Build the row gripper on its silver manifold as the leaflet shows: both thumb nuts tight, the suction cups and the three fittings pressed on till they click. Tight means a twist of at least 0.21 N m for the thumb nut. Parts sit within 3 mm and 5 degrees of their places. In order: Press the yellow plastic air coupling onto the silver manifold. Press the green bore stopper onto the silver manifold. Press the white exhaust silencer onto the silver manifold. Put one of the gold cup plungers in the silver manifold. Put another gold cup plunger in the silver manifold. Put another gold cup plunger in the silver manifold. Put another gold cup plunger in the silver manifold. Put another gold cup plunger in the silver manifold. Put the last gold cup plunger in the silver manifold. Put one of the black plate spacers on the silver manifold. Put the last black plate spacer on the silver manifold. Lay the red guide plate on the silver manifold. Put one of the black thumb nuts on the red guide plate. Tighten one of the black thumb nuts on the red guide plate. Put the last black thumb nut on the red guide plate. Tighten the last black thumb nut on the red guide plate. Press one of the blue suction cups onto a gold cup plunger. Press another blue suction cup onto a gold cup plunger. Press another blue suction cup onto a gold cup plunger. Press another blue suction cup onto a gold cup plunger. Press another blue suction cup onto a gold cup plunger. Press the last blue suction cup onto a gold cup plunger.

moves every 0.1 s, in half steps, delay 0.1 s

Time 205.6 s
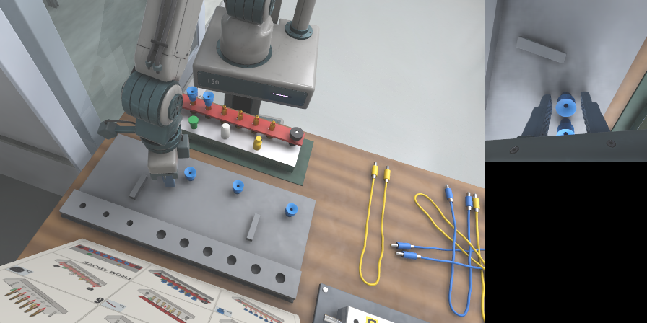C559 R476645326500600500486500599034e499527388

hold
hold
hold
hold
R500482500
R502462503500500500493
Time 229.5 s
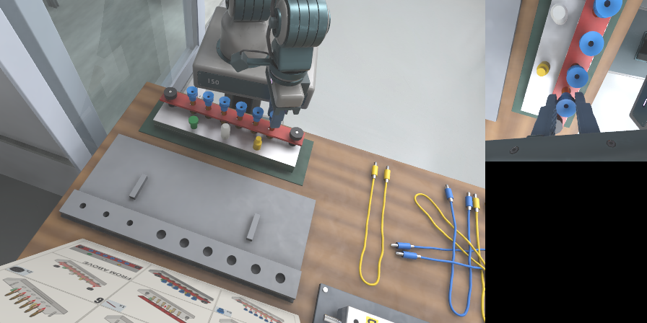C559 R530627354500600500486500599022e516513421

R500512500
R500514500
R500518500
R498520501
R500500500
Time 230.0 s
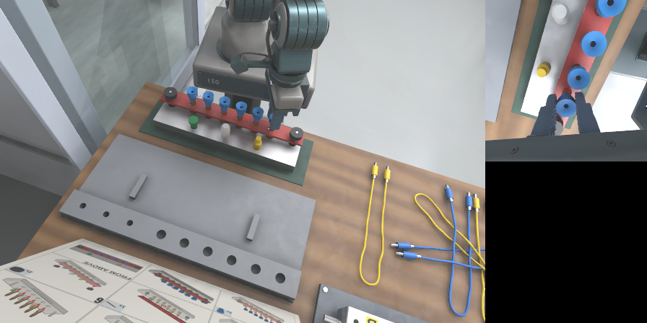C559 R530628353500600499486501599022e516513420

hold
hold
hold
hold
hold
R498500501500500500514
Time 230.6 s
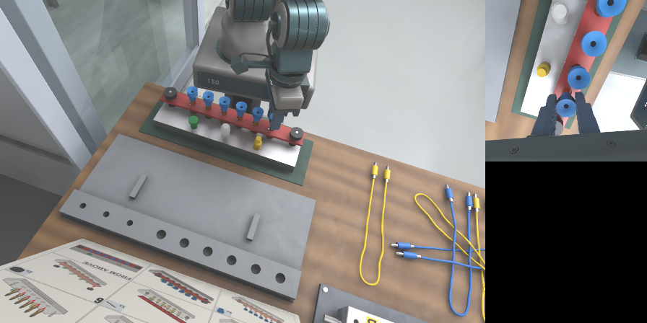C559 R530628353500600500486500599022e516513420

hold
hold
hold
R500492500
R500478500
R500456500
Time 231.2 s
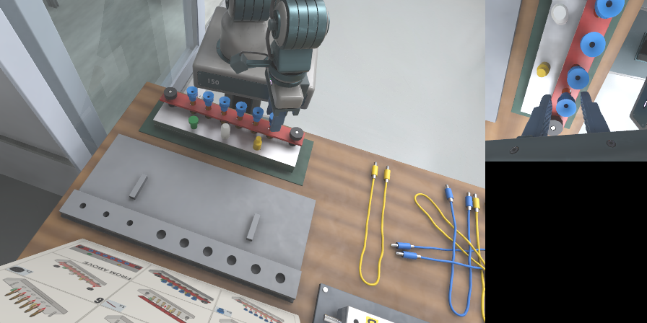C559 R529627354500600500486500599036e516513421

R500434500
R500416500
R501406502
R502408508
R506416519498500501500
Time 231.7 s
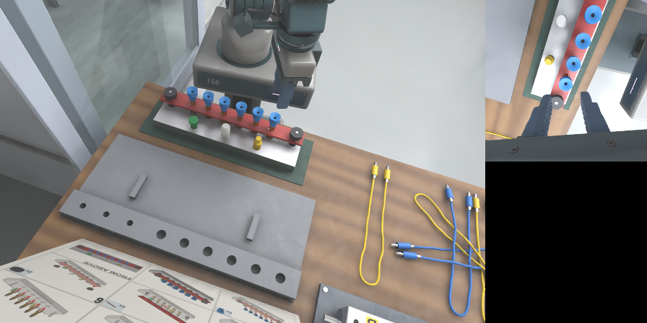C559 R530607354500600500486500599036e515512432

R508432526
R507454524
R504474516
hold
hold
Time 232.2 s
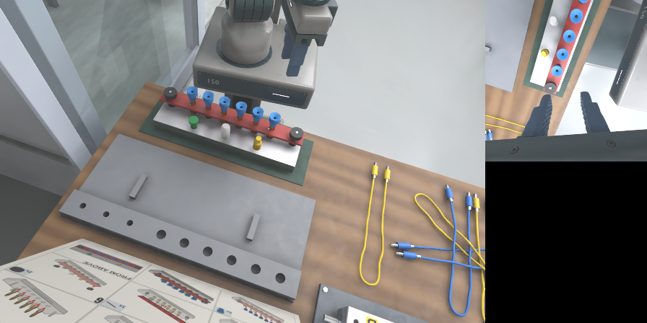C559 R531593359500600499486501599036e514512443

hold
hold
hold
hold
hold
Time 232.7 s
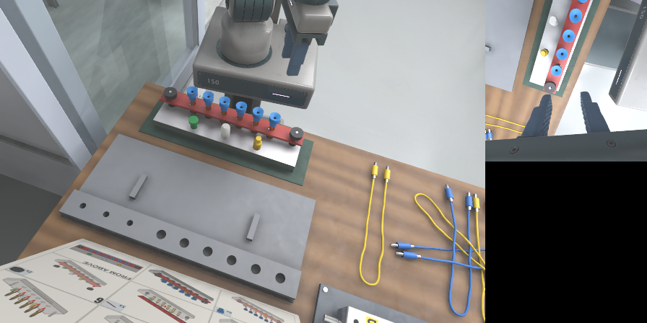C559 R531593359500600499486501599036e514512443

hold
hold
hold
hold
